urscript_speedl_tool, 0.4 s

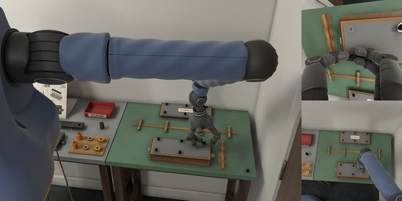R 223 1043 1124, 17 99 -1, -95 17 26, 14, tips 0 -19 159, 15 17 160, -15 18 161. Base. Camera 1909, -2 57 82, 100 3 0

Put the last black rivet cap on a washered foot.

speedl(in_tool([0.040, -0.093, -0.004, -0.07, 0.05, 0.20]), a=5)
rq_move(232)
set_thumb([0.000, 0.003, 0.000])
set_index([0.000, 0.000, 0.000])
set_middle([0.000, 0.000, 0.000])
set_base([0.000, 0.000, 0.000])
